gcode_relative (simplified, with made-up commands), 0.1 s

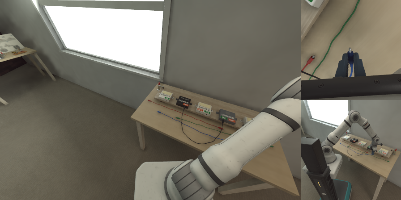R 310 -496 879, 0 0 -100, -95 -31 0, 10. Base. Camera 5 148 1551, 71 -2 -70, -2 -100 0

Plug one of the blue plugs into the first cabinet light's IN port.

G91 G1 X1.0 Y-14.0 Z0.1 A0.1 B0.0 C9.0 S0.0
